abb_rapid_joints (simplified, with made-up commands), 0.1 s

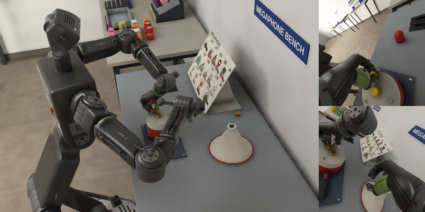R joints 59 75 -60 121 85 -45 -1, 448 -224 202, 14 15 -98, 70 68 21, 19, tips 15 30 124, 24 64 125, 6 64 125, -10 40 66, -21 39 59. L joints 93 -1 -108 85 110 -106 -157, 369 15 120, -1 -1 -100, 50 -87 0, 15, tips 15 -29 124, 23 -59 125, 6 -60 125, -10 -43 56, -22 -42 51. Torso joints 455. Base. Camera -138 -1291 1163, 31 74 -59, 89 -44 -8
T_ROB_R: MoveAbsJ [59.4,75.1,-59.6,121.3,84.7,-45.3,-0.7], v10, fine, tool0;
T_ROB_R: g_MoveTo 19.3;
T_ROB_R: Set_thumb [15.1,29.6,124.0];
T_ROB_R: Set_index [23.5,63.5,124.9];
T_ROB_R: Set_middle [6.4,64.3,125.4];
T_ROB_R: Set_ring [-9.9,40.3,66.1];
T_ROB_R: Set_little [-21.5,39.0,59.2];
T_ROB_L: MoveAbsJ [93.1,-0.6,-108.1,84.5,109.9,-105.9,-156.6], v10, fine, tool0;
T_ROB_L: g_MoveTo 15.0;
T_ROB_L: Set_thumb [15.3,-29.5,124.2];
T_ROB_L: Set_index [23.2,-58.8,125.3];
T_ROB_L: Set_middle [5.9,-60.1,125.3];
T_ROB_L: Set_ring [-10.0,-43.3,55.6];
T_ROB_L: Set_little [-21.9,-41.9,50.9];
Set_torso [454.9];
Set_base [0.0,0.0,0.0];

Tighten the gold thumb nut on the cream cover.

T_ROB_R: MoveAbsJ [59.5,75.1,-59.6,121.3,84.7,-45.3,-0.6], v10, fine, tool0;
T_ROB_R: g_MoveTo 19.7;
T_ROB_R: Set_thumb [15.4,29.3,124.0];
T_ROB_R: Set_middle [6.4,64.2,125.4];
T_ROB_R: Set_ring [-9.9,40.4,66.2];
T_ROB_R: Set_little [-20.7,38.7,58.6];
T_ROB_L: MoveAbsJ [93.6,-1.4,-108.4,86.5,106.7,-106.9,-161.3], v80, fine, tool0;
T_ROB_L: g_MoveTo 0.2;
T_ROB_L: Set_thumb [15.6,-57.1,113.4];
T_ROB_L: Set_index [21.5,-46.8,120.8];
T_ROB_L: Set_middle [5.5,-45.4,118.2];
T_ROB_L: Set_ring [-10.0,-42.9,55.5];
T_ROB_L: Set_little [-21.4,-41.6,50.8];
Set_base [-0.1,0.0,0.0];
